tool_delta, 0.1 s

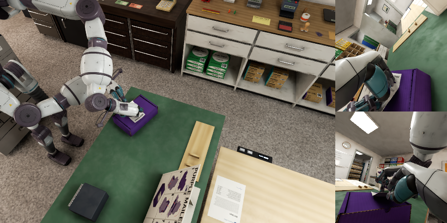R -206 931 729, 58 55 -60, 5 -76 -65, 13, tips 21 42 154, 30 75 155, 5 76 155. L -146 955 676, 21 89 40, -98 22 4, 0, tips 29 -53 100, 26 -59 153, 8 -54 93. Base. Camera 1879, 2 81 59, 100 -3 0

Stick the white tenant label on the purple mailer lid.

R502500496500500500523t501483497i500511500m500511500 L506502511499500501500t500499500i499494502m500500500 B500500500
